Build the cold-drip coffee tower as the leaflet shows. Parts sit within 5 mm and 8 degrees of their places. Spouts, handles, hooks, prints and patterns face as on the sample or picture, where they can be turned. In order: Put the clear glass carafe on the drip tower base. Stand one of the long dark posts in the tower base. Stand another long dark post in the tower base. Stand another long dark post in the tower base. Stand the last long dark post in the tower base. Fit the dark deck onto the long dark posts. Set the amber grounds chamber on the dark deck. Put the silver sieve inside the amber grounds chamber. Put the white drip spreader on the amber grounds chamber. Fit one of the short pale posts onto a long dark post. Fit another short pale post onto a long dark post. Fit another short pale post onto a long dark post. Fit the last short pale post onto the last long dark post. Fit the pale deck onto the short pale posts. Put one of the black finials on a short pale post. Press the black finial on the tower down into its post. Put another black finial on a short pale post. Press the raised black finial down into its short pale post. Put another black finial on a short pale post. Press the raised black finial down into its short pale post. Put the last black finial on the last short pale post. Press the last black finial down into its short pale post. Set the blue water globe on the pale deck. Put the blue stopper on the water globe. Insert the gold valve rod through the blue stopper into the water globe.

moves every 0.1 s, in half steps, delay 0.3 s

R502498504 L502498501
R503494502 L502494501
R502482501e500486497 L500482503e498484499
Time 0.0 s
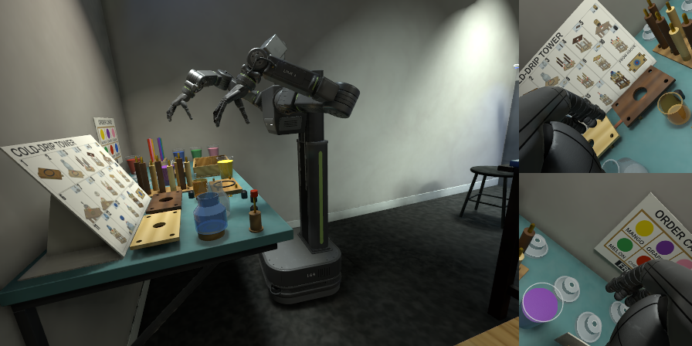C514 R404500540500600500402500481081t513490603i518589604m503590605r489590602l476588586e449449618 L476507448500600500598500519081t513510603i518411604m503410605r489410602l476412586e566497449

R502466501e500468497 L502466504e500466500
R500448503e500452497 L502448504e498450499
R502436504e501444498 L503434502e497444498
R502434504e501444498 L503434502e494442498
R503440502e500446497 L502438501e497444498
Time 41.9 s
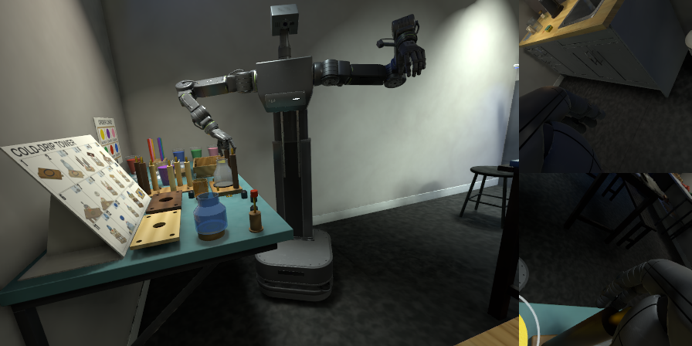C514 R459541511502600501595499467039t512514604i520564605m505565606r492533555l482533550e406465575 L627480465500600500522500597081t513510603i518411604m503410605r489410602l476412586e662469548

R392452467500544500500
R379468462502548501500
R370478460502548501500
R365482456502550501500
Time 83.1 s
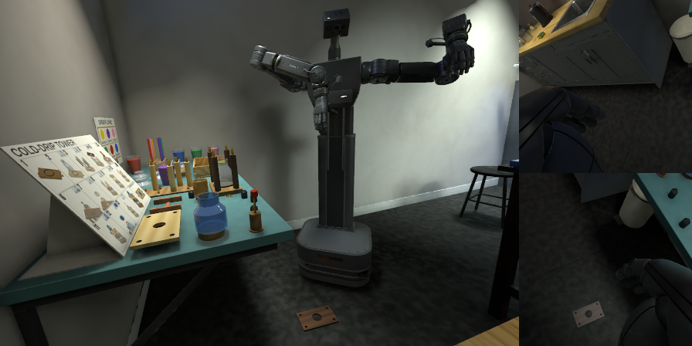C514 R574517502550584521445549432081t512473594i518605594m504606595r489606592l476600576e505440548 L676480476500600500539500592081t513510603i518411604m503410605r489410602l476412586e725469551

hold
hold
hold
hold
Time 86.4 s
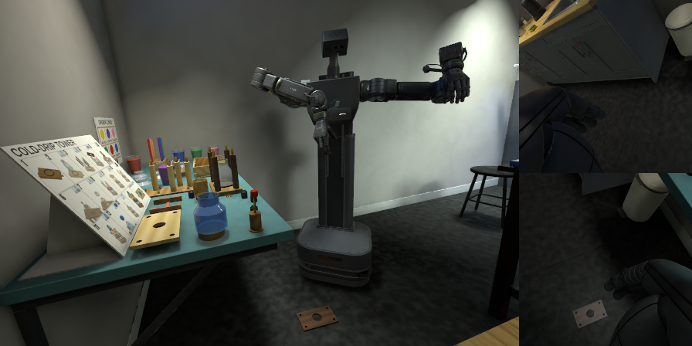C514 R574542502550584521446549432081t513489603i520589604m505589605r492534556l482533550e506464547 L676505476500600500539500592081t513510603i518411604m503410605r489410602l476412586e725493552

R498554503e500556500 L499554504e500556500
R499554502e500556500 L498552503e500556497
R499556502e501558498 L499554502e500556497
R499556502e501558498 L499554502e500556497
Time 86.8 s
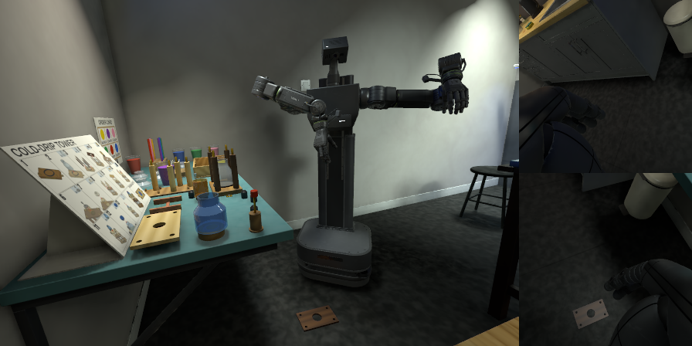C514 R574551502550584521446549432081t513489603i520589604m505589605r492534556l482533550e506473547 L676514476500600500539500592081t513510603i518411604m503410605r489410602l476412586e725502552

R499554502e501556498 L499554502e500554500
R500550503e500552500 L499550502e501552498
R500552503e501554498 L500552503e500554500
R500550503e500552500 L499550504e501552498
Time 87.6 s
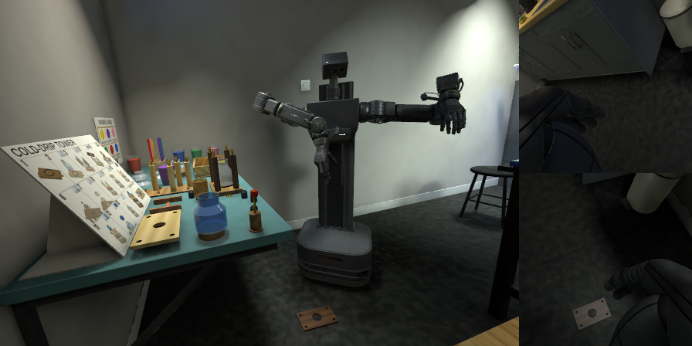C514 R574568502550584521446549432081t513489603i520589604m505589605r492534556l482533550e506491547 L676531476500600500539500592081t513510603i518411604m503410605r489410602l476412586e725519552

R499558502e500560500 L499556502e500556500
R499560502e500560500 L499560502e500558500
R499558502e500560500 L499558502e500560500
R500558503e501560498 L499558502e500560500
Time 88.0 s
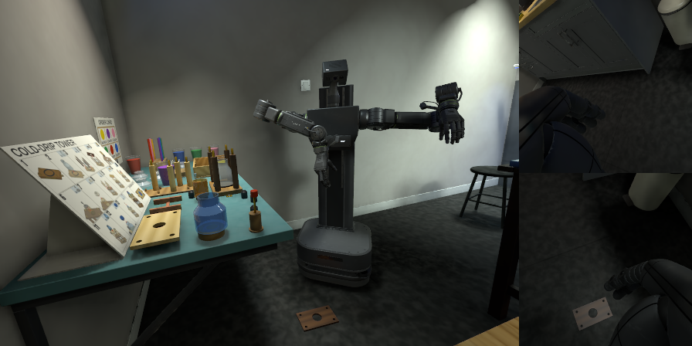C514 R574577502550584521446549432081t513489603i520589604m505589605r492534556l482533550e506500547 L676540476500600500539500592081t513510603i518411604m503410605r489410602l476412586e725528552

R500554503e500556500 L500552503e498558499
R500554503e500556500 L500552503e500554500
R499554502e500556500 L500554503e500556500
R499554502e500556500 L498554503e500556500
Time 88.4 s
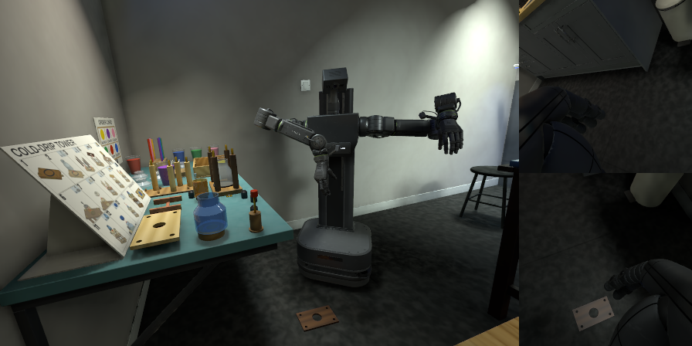C514 R574587502550584521446549432081t513489603i520589604m505589605r492534556l482533550e506510547 L676550476500600500539500592081t513510603i518411604m503410605r489410602l476412586e725538552

R499554502e500556500 L498554503e500556500
R499554502e500556500 L499554502e500556497
R499556502e500558500 L499554502e501556498
R499558502e500560500 L499558502e500558500
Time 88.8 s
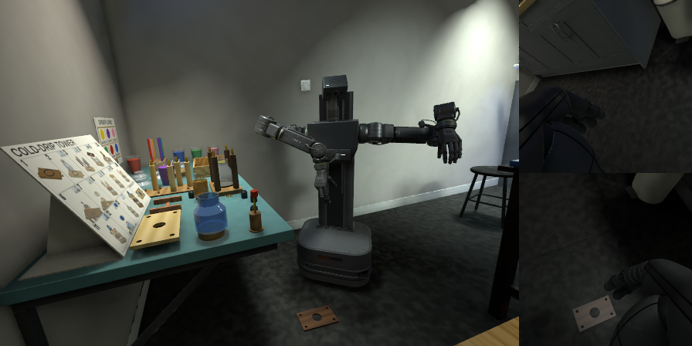C514 R574596502550584521446549432081t513489603i520589604m505589605r492534556l482533550e506519547 L676559476500600500539500592081t513510603i518411604m503410605r489410602l476412586e725547552

R499558502e500560500 L499556502e500558500
R500554503e500558500 L499554502e500558497
R500550503e500554500 L500548503e500556497
R500542503e500548503 L500542503e499552494
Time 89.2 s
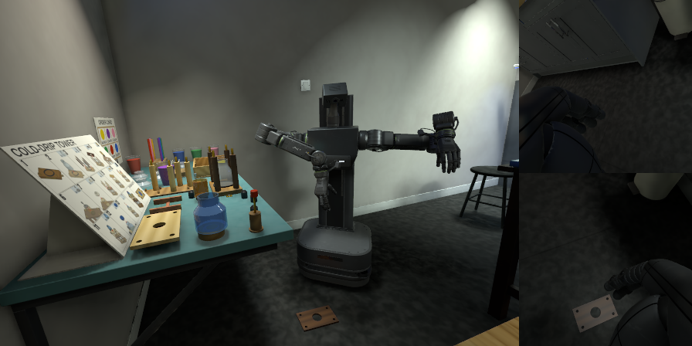C514 R574605502550584521446549432081t513489603i520589604m505589605r492534556l482533550e506528547 L676568476500600500539500592081t513510603i518411604m503410605r489410602l476412586e725556552

R499534502e500540503 L499534502e499542494
R499526502e500530500 L499524502e502530497
R499516502 L499514502e500518497
hold
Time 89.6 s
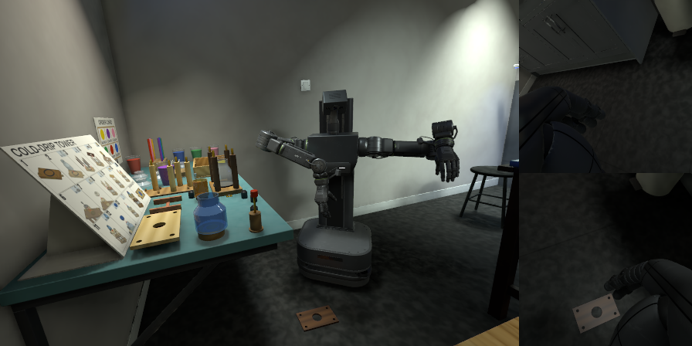C514 R574613502550584521446549432081t513489603i520589604m505589605r492534556l482533550e505536547 L676576476500600500539500592081t513510603i518411604m503410605r489410602l476412586e725565552

hold
hold
hold
hold
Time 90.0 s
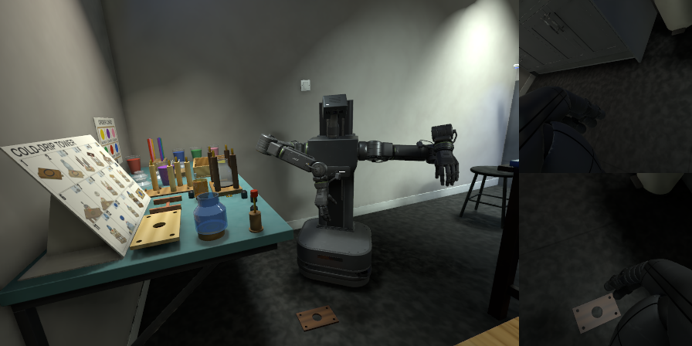C514 R574617502550584521446549432081t513489603i520589604m505589605r492534556l482533550e505540548 L676579476500600500539500592081t513510603i518411604m503410605r489410602l476412586e724569551

hold
R499502502 L499502502
R499510502e501510498 L499508502e500510500
R499518502e501520498 L499518502e500520500
R499530502e500532500 L500528503e500532500
R499540502e500542500 L500540503e500542500
R499550502e501550498 L499550502e500550500
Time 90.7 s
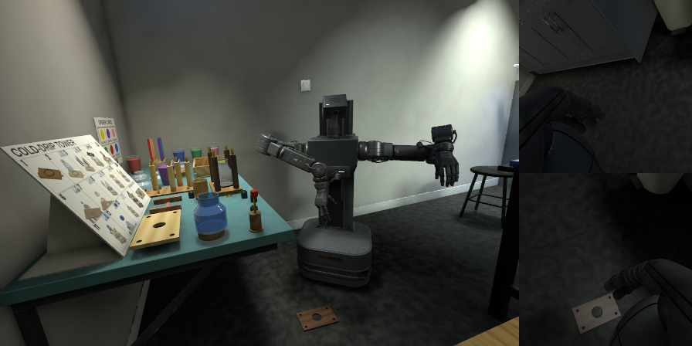C514 R574617502550584521446549432081t513489603i520589604m505589605r492534556l482533550e505541548 L676580476500600500539500592081t513510603i518411604m503410605r489410602l476412586e724569551

R500560503e502556497 L499560502e500552503
R500564503e502560497 L499562502e500556503
R500562503e501562498 L500562503e500558503
R500560500e501562498 L499560502e500560500
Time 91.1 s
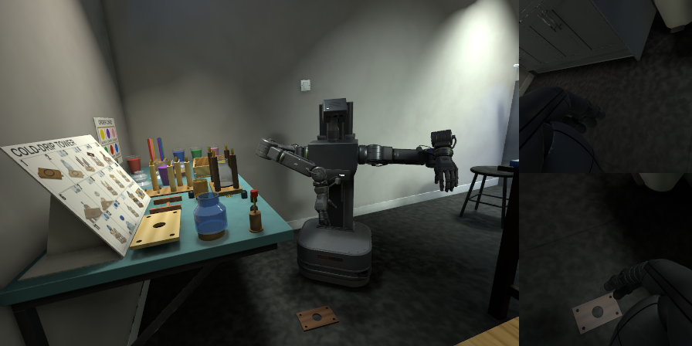C514 R574623502550584521446549432081t513489603i520589604m505589605r492534556l482533550e505547548 L676586476500600500539500592081t513510603i518411604m503410605r489410602l476412586e724575552

R500558500e500560500 L499558502e500560500
R500560500e501562498 L499560502e500560500
R499560502e500562500 L499560502e500560500
R499560502e500562500 L499560502e500560500
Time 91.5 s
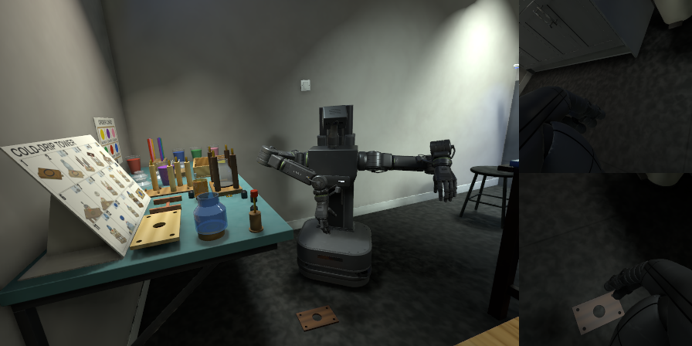C514 R574634502550584521446549432081t513489603i520589604m505589605r492534556l482533550e506556547 L676596476500600500539500592081t513510603i518411604m503410605r489410602l476412586e725585552

R499560502e500562500 L499558502e500562500
R499560502e501562498 L499558502e500562500
R499558502e501560498 L499556502e500558500
R499554502e501556498 L500554503e500556500
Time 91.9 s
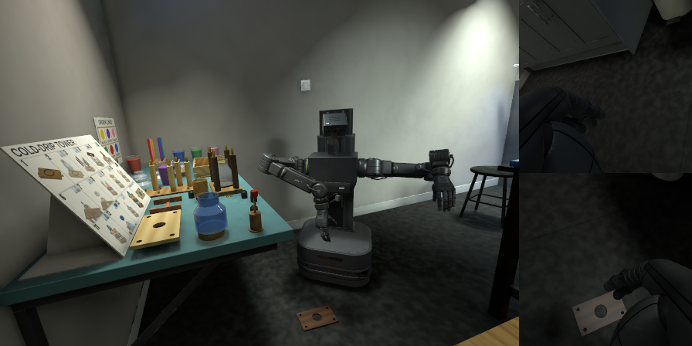C514 R574643502550584521446549432081t513489603i520589604m505589605r492534556l482533550e506566547 L676606476500600500539500592081t513510603i518411604m503410605r489410602l476412586e725594552

R500552500e501554498 L500552503e500554500
R502552501e501554498 L499550502e500552500
R502552501e501554498 L499550502e500552500
R499550502e500552500 L499550502e500552500
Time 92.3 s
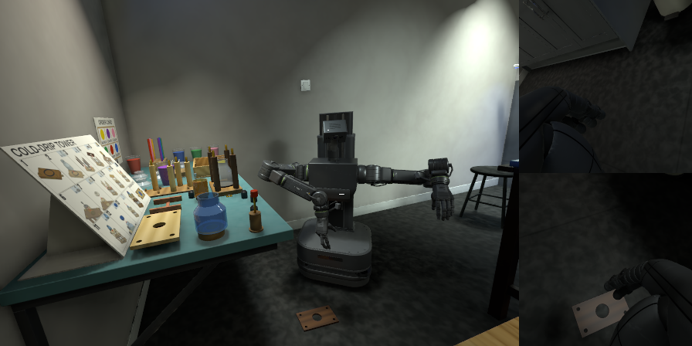C514 R574653502550584521446549432081t513489603i520589604m505589605r492534556l482533550e505575547 L676616476500600500539500592081t513510603i518411604m503410605r489410602l476412586e725604552

R499550502e500552500 L499550502e500552500
R499548502e500550500 L499548502e500550500
R499548502e500550500 L499546502e500548500
R499546502e500548500 L499546502e500548500
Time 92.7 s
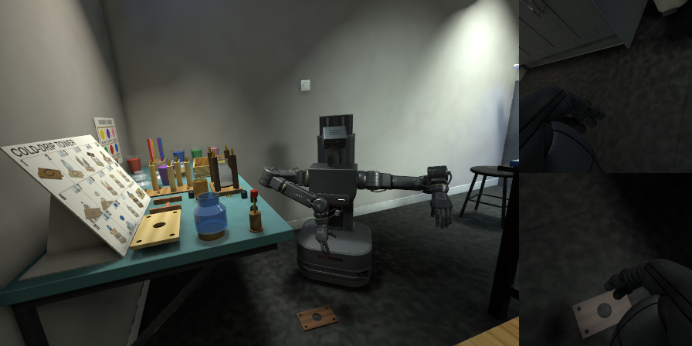C514 R574661502550584521446549432081t513489603i520589604m505589605r492534556l482533550e506584547 L676624476500600500539500592081t513510603i518411604m503410605r489410602l476412586e725612552

R500546500e500548500 L500544500e500548500
R500546500e501548498 L500546500e500548500
R500546500e501546498 L502544501e500546500
R499542502e500544500 L500542503e500544500
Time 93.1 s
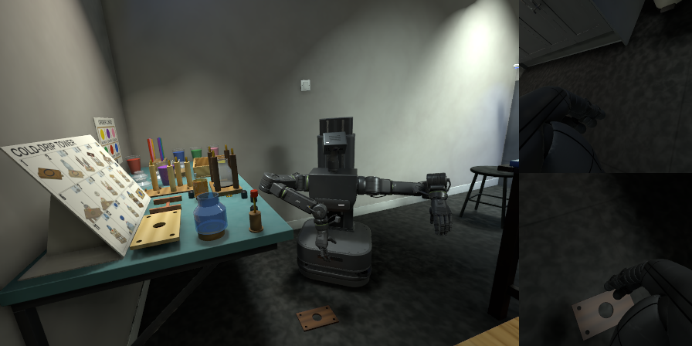C514 R574669502550584521446549432081t513489603i520589604m505589605r492534556l482533550e505592547 L676632476500600500539500592081t513510603i518411604m503410605r489410602l476412586e725620552

R499542502e500544500 L499542502e500544500
R500540503e500544500 L499540502e501542498
R502544501e500546500 L499544502e501546498
R500548500e502550501 L499546502e500550500
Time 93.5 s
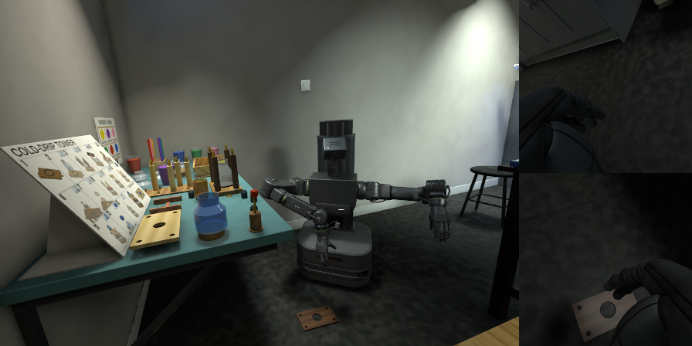C514 R574677502550584521446549432081t513489603i520589604m505589605r492534556l482533550e505599547 L676639476500600500539500592081t513510603i518411604m503410605r489410602l476412586e724628552

R500548500e502552501 L499546502e500554497
R499542502e500548503 L500540500e499552494
R499532502e499538502 L500532500e499540494
R499520502e499524502 L499520502e500526497
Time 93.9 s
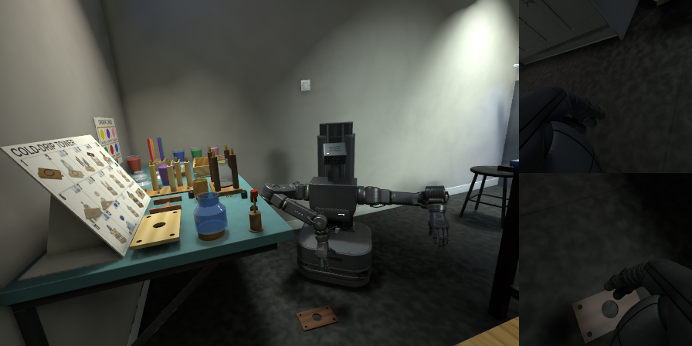C514 R574685502550584521446549432081t513489603i520589604m505589605r492534556l482533550e506609547 L676648476500600500539500592081t513510603i518411604m503410605r489410602l476412586e725637552

L499510502
hold
hold
hold
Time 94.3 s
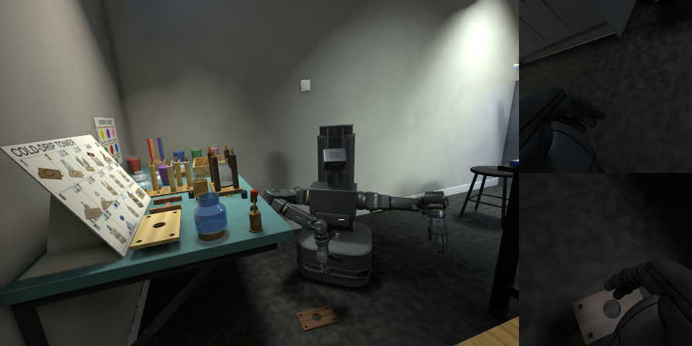C514 R574690502550584521446549432081t513489603i520589604m505589605r492534556l482533550e505613548 L676652476500600500539500592081t513510603i518411604m503410605r489410602l476412586e724642551

hold
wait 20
R496510499498496503500t499504501i500497501m500499500
R491522498495490504500t499512501i500489501m500493500
R484542495490480507500t500516501i500484501m500488500
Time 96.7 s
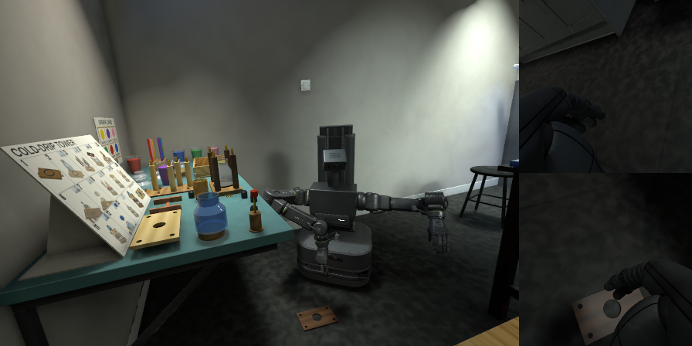C514 R574690502550584521446549432081t513489603i520589604m505589605r492534556l482533550e505613548 L676653476500600500539500592081t513510603i518411604m503410605r489410602l476412586e724642551

R478558493487472510500t500514500i500487500m500488500
R472572491483466512500t500512500i500488500m500488500
R470580490481464516500t500507500i500494500m500488500
R467584490481462516500i500495500m500495500e499540492
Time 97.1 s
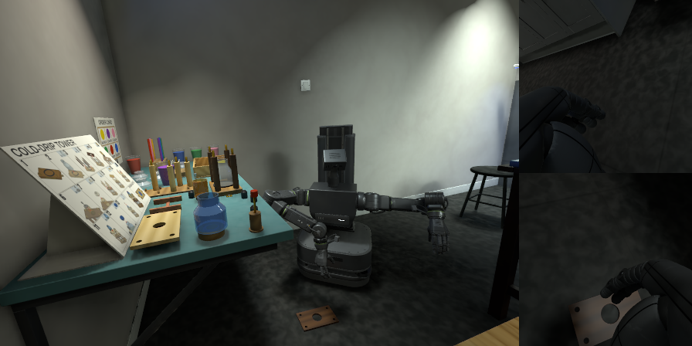C514 R572694502547586521449546427064t513502604i520576605m505581605r492534556l482533550e505615547 L676653476500600500539500592081t513510603i518411604m503410605r489410602l476412586e724642551

R467584490480460517500t500502500m500495500e502540491
R467584490480460517500t500505500i500498500m500500499e496544495
R468586493481460516500t500501500i500499500m500498500e490560500
R468586493481460516500e482576507
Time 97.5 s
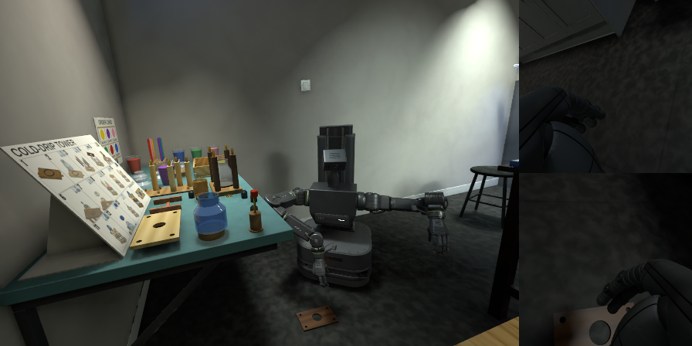C514 R566709500533592521464533413045t513511604i520567605m505569605r492534556l482533550e504623546 L676653476500600500539500592081t513510603i518411604m503410605r489410602l476412586e724642551

R468586493479460514500e478588516
R469586492478462516500i500501500e481592518
R470586490478462516500t500499500
R474588491480462517500
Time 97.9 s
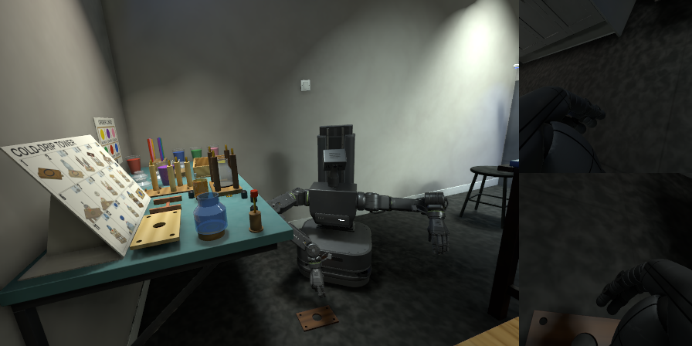C514 R561722498522596518480522405042t513512604i520567605m505568605r492534556l482533550e503630546 L676653476500600500539500592081t513510603i518411604m503410605r489410602l476412586e724642551

R480588490481462516500e501584516
R488586489481462516500
R493580490482466514500
R497564490484472511500
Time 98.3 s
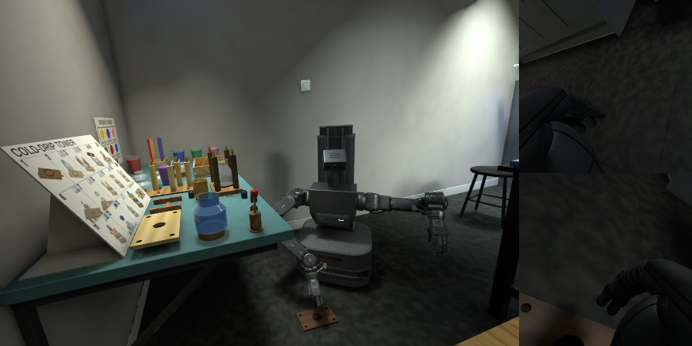C514 R556736496510599510500510401043t513512604i520567605m505567605r492534556l482533550e501643548 L676653476500600500539500592081t513510603i518411604m503410605r489410602l476412586e724642551

R499548494488478509500
R500528497
R501514498
hold
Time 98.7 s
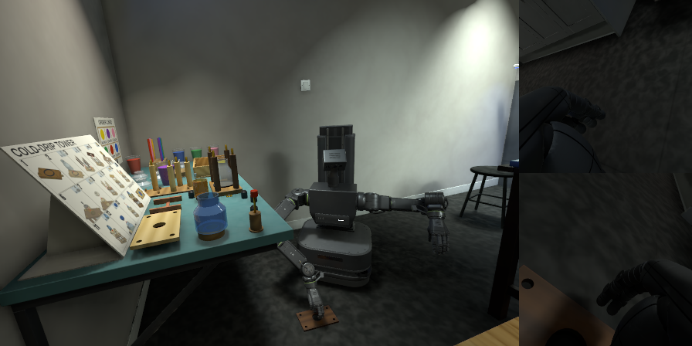C514 R555748494502600502518502402043t513511604i520567605m505567605r492534556l482533550e502655550 L676653476500600500539500592081t513510603i518411604m503410605r489410602l476412586e724642551

hold
hold
hold
hold
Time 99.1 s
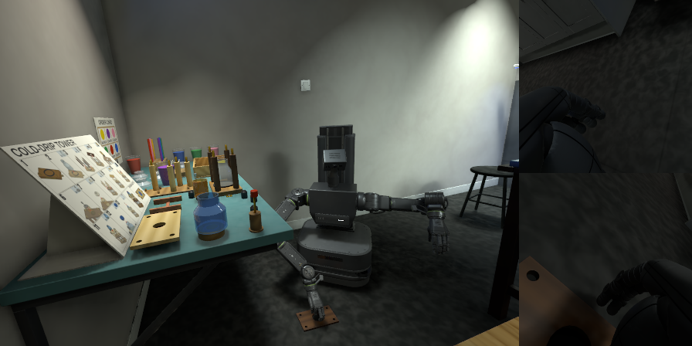C514 R555751494500600500522500402043t513511604i520567605m505567605r492534556l482533550e503658550 L676653476500600500539500592081t513510603i518411604m503410605r489410602l476412586e724642551

R500498497
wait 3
R504508488497500500500
R508520476496500499500
R508534473
R507540478497500498500
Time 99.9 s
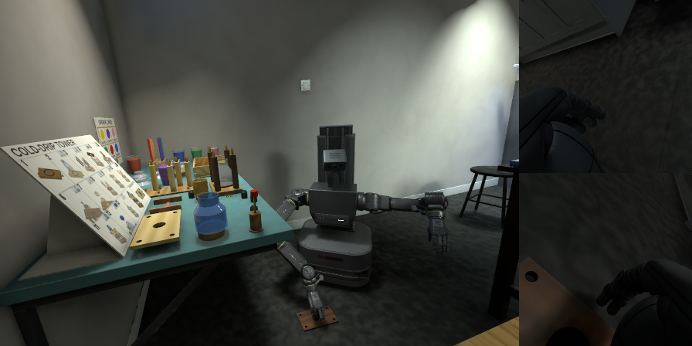C514 R555751494500600500522500402043t513511604i520567605m505567605r492534556l482533550e503658550 L676653476500600500539500592081t513510603i518411604m503410605r489410602l476412586e724642551

R504536485
R503530492
R501518498497500500500
hold
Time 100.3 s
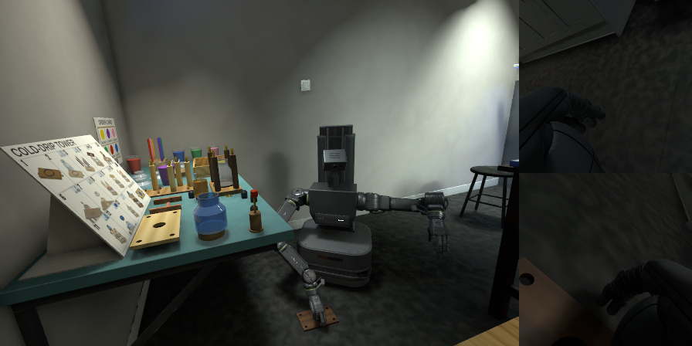C514 R556755490500600499522499402043t513511604i520567605m505567605r492534556l482533550e507662549 L676653476500600500539500592081t513510603i518411604m503410605r489410602l476412586e724642551

hold
hold
R500502500
hold
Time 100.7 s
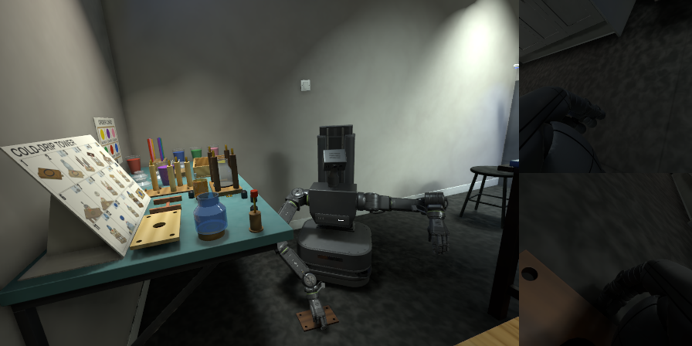C514 R556759489501600498522498403044t513511604i520567605m505567605r492534556l482533550e509666550 L676653476500600500539500592081t513510603i518411604m503410605r489410602l476412586e724642551

hold
Rt500503500i500497500m500497500
Rt500505500i500495500m500495500
Rm500495500
Ri500495500m500495500
Rt500505500i500495500m500495500
Ri500495500m500495500
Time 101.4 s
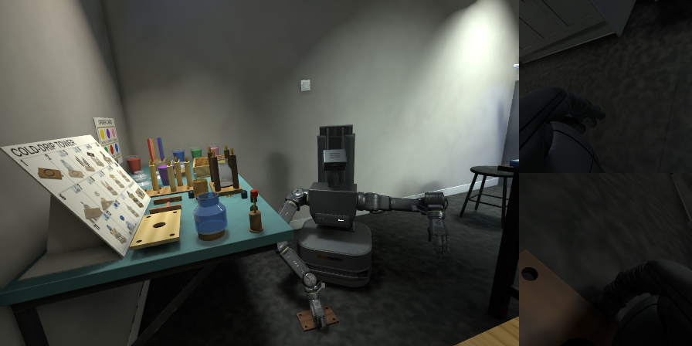C514 R556759489501600498522498402040t513512604i520564605m505564605r492534556l482533550e509666550 L676653476500600500539500592081t513510603i518411604m503410605r489410602l476412586e724642551

Rt500501500i500495500m500495500
Ri500495500m500495500
Ri500495500m500495500
Rt500501500i500495500m500495500
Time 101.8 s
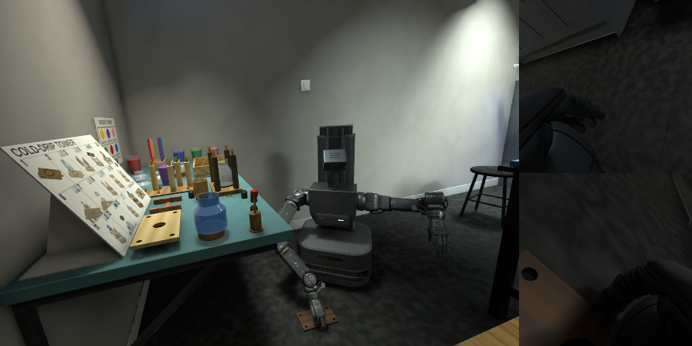C514 R556759489501600498522498402034t513512605i520559605m505558605r492534556l482533550e509666550 L676653476500600500539500592081t513510603i518411604m503410605r489410602l476412586e724642551

Ri500495500m500495500
Ri500495500m500494500
Ri500495500m500494500
Rt500507499i499498499m500498498
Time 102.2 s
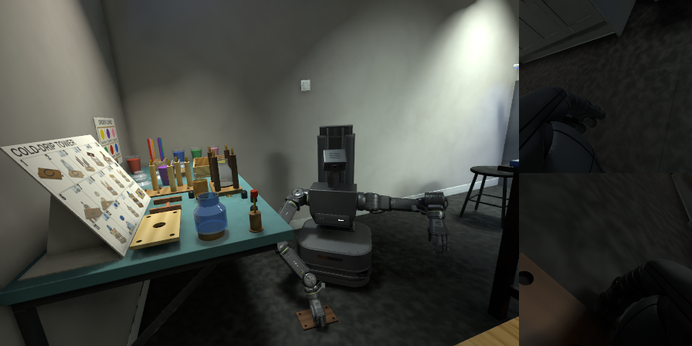C514 R556759489501600498522498402029t513511604i520553605m505553606r492534556l482533550e509666550 L676653476500600500539500592081t513510603i518411604m503410605r489410602l476412586e724642551

Rt501517498i499495498m500495497r500500498l500500498
Rt502525495i498492496m500492495
R500500500t502526494i498491496m499491495r500500497
R500494500t502527493i498489496m499489495l501500498
R500486500t502526494r500500498e496486495
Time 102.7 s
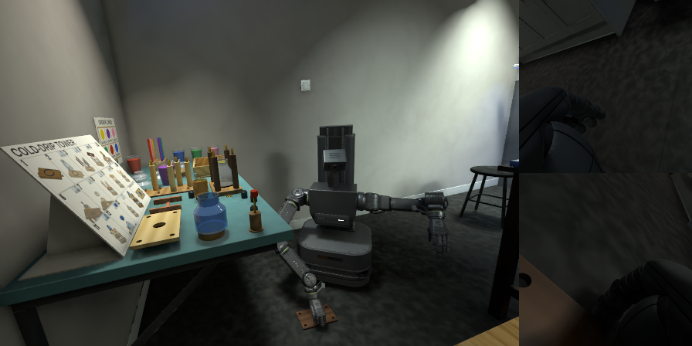C514 R556759489501600498522498403026t513512604i520550605m505550605r492534555l482533550e509666550 L676653476500600500539500592081t513510603i518411604m503410605r489410602l476412586e724642551

R500476500r500500498l501500498
R500466500r500500498l500500498
R500452500
R500440500r500500498l500500498
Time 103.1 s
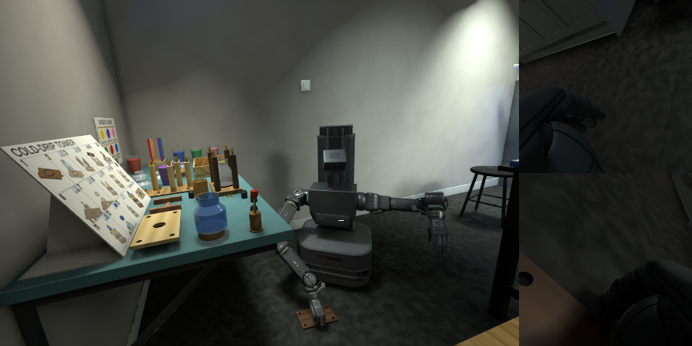C514 R556759489501600498522498403024t513514604i520550605m505550605r492534552l483533547e508665550 L675653476500600500539500592081t513510603i518411604m503410605r489410602l476412586e724642551

R500428500
R500426500
R500434500r500501498l500501499e485446494
R500446500e489452494
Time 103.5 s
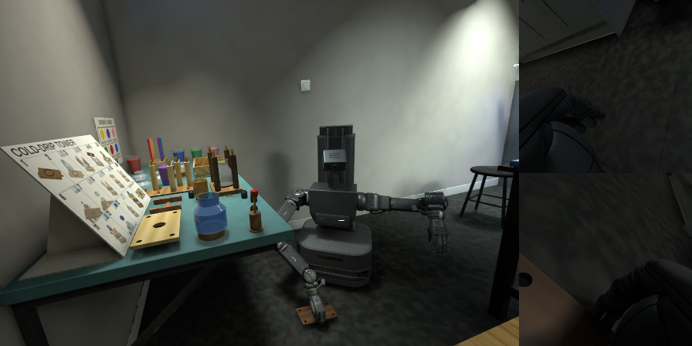C514 R556752489501600497522497402024t513514604i520550605m505550605r492533550l482533545e506660549 L676653476500600500539500592081t513510603i518411604m503410605r489410602l476412586e724643551

R500466500
hold
hold
hold
